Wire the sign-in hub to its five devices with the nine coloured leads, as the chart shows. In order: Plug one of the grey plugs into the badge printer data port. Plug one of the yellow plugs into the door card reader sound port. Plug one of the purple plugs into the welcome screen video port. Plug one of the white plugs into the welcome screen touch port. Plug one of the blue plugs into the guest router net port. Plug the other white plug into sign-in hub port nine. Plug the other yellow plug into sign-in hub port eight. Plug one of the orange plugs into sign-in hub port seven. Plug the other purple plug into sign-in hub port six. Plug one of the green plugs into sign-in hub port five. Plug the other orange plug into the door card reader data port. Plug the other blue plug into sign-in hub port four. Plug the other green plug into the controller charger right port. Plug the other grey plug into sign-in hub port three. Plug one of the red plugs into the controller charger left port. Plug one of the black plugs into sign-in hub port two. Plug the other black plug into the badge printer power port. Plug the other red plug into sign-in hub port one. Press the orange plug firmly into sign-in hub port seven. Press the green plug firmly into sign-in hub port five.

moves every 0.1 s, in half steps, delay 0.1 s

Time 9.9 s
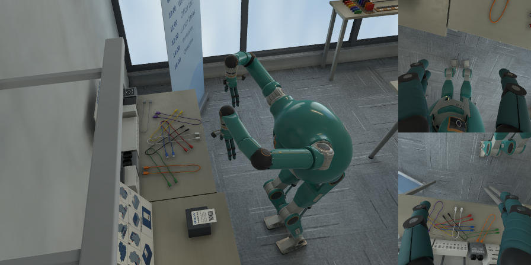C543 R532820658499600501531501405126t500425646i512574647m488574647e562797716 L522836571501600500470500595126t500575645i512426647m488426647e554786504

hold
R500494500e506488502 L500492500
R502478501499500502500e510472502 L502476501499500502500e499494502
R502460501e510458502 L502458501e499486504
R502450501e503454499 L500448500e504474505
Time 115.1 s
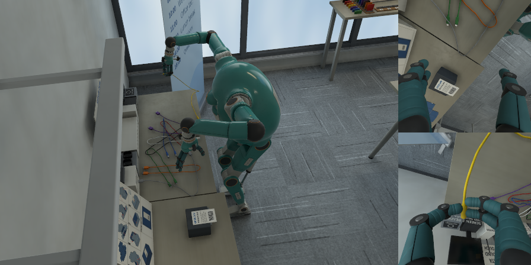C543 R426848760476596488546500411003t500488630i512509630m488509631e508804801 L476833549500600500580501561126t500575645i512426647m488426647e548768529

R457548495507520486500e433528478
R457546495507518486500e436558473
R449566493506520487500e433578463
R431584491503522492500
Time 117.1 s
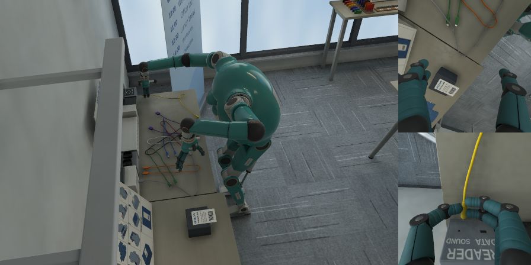C543 R387887756489599497524500403003t500488630i512509630m488509631e467829774 L476834549500600500580500561126t500575645i512426647m488426647e548768529

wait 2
R491498503
R481496506499500502500
R479496505
R484496506
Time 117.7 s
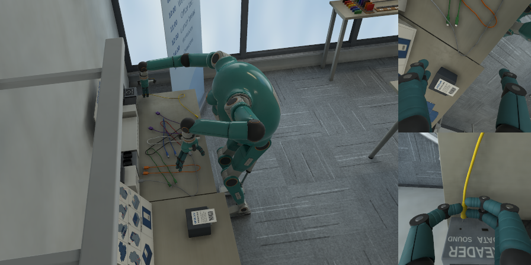C543 R385887757489599497524500403003t500488630i512509630m488509631e466829772 L476834549500600500580500561126t500575645i512426647m488426647e548768529

R491498503
hold
hold
hold
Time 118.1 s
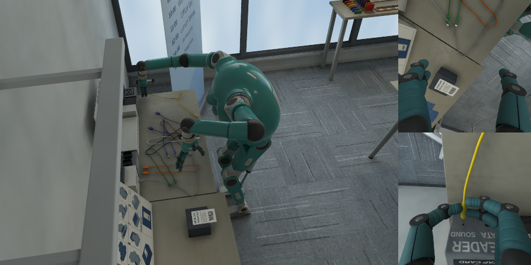C543 R383886757489599497524500403003t500488630i512509630m488509631e464828771 L476834549500600500580500561126t500575645i512426647m488426647e548768529

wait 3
R503500499 B501500500
R508500498 B503499500
R514500497 B506498500
R518500495 B510496500
R522502496 B512496500
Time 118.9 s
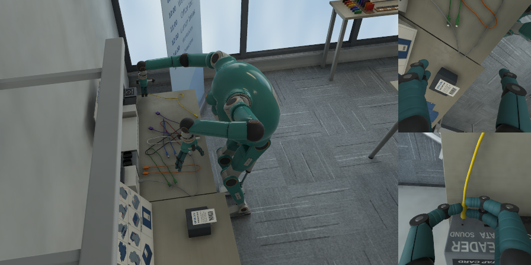C543 R383886757488599497524500403003t500488630i512509630m488509631e464828773 L475834549500600500580500561126t500575645i512426647m488426647e546768529

R522502496 B512496500
R523500494 B511496500
R522496496 B510496500
R516500499 B508497500
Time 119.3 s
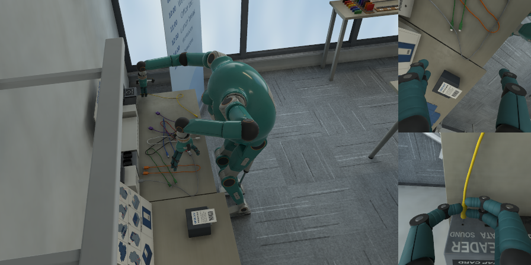C543 R383886757488599497524500403003t500488630i512509630m488509631e463829778 L469834551500600500580500561126t500575645i512426647m488426647e541768531

R508502498 B505498500
R504500498
hold
hold
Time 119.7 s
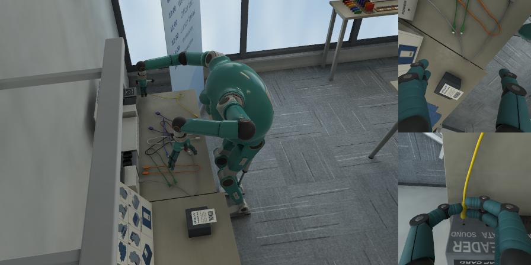C543 R383886757489599497524500403003t500488630i512509630m488509631e462829780 L467834551500600500580500561126t500575645i512426647m488426647e538768531

hold
hold
R494498498t500509495
R491494499t500511492i500492495m500490494
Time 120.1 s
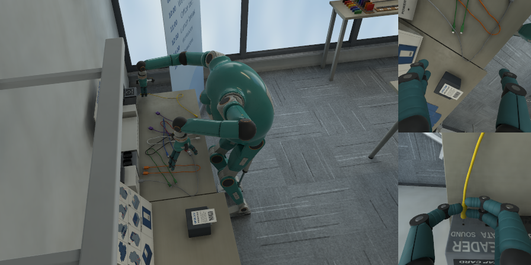C543 R383886757489599497524500403003t500488630i512509630m488509631e462829780 L467834551500600500580500560126t500575645i512426647m488426647e539768531

R491498499t500512492i500491495m500489494
R493504500
R494504498
R494504498
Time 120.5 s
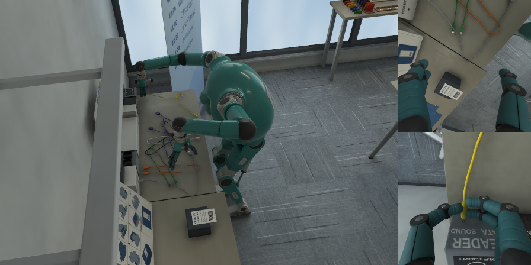C543 R381886757489599497524500403003t500489629i512508630m488508631e461829778 L467834551500600500580500561126t500575645i512426647m488426647e539768531

R493500500
R493498500
R491496499
R491496499
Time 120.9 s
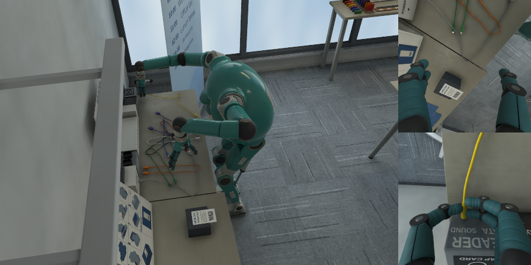C543 R380886757489599497524500403003t500489629i512508630m488508631e460829777 L467834551500600500580500560126t500575645i512426647m488426647e539768531

R487496498
R485498497
R482498495
R479498495
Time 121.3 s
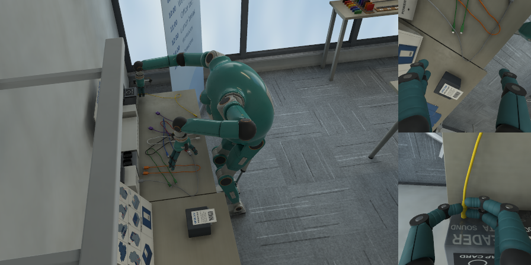C543 R379886757489599497524500403003t500489629i512508630m488508631e458829776 L467833551500600500580500560126t500575645i512426647m488426647e539768531

R476498496
R476498496
hold
hold
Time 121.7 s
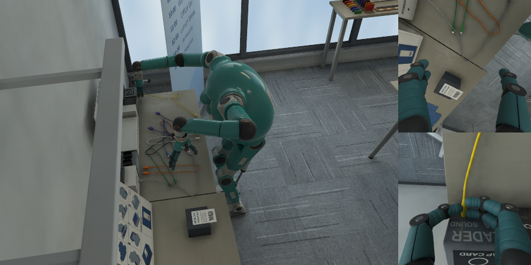C543 R377886757490599497524500403003t500488630i512509630m488509631e456829774 L467833551500600500580501560126t500575645i512426647m488426647e539768531

hold
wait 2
R490498498t500510493i500492496m500491494
R498498499t500504496i500498498m500497497
R498498499t500497499i500505500m500505499
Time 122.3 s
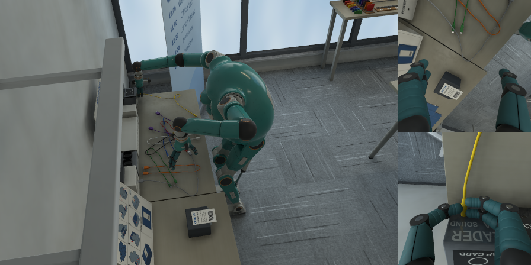C543 R377886756489599497524500403003t500488630i512509630m488509631e456829774 L467833551500600500580500561126t500575645i512426647m488426647e539768531

Rt500494500i500508501m500508500
R498498499t500494501i500508501m500508500
R503500499i500505501
R506492502t500499500i500502500m500502500
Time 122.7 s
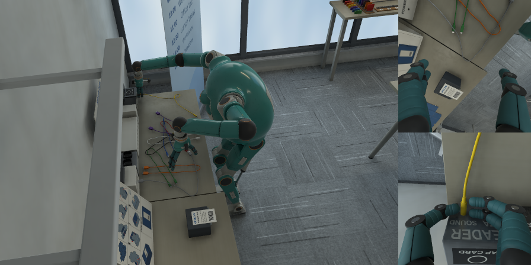C543 R376885756488599497524500403016t500483630i512516630m488516630e457829774 L467834551500600500580500561126t500575645i512426647m488426647e539768531

R509482501t500497500i500503500m500503500
R521466495501502498500t500493500i500507500m500507500
R533454484501508498500i500506500m500506500
R545452463501520498500t500496500
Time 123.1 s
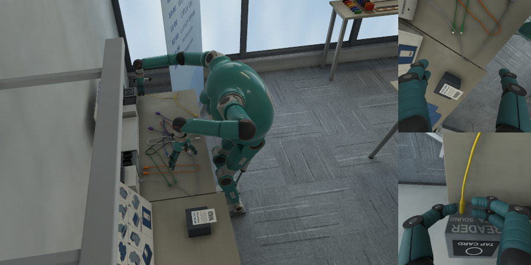C543 R380880755489599497522500403026t500478630i512521631m488521630e458827777 L467834551500600500580500561126t500575645i512426647m488426647e539768531

R553458437501536498500
R556472422501548498500
R557486415501554498500
R557496415501560498500e489504488
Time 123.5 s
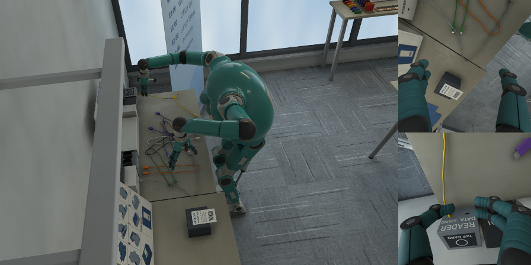C543 R392872741489599501493500400031t500475630i512523631m488523631e462827780 L467834551500600500580500561126t500575645i512426647m488426647e539768531

R557502415501562498500e484488489
R555510417499560497500e480492484
R555522417499556497500e480504476
R549532429499546497500e483506479
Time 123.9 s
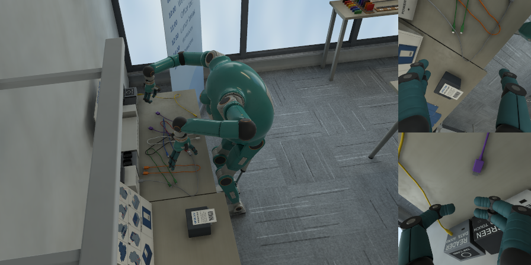C543 R404874723493600504451500413031t500475630i512523631m488523631e458827777 L467834551500600500580500561126t500575645i512426647m488426647e539768531

R539534447498536499500e488510482
R528534463498524499500
R518524478498512499500
R510512490498506499500
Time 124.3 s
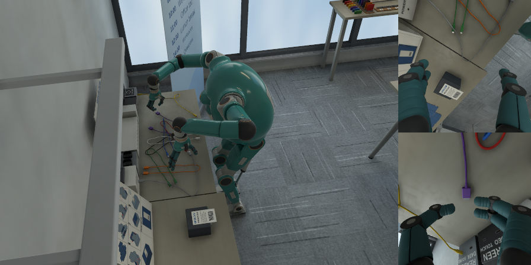C543 R412881712495600505432500427031t500475630i512523631m488523631e456830772 L467834551500600500580500561126t500575645i512426647m488426647e539768531

R502504497
hold
hold
hold
R503532495
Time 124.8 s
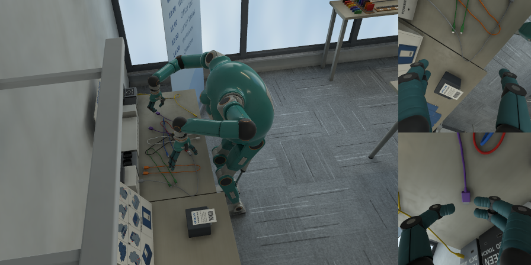C543 R413882711495600505431500428031t500475630i512523631m488523631e456832772 L467834551500600500580500561126t500575645i512426647m488426647e539768531

R506560492502502501500
R507562493
R502546497499500502500
R501526498
